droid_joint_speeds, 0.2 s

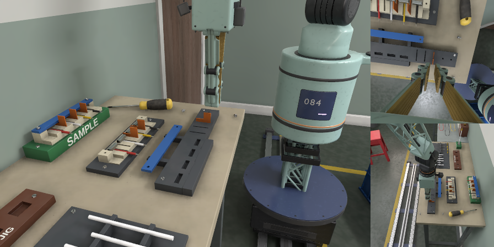R joints 31 29 123 -1 28 -119, 557 -319 92, 0 -1 -100, -100 2 0, 14. Torso joints 66. Base. Camera 1170 -202 336, -85 -27 -46, -29 96 -2

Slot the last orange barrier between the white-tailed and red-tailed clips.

[0.06, 0.07, -0.03, 0.00, -0.05, -0.06, 0.92, 0.000, 0.000, 0.000, 0.00]
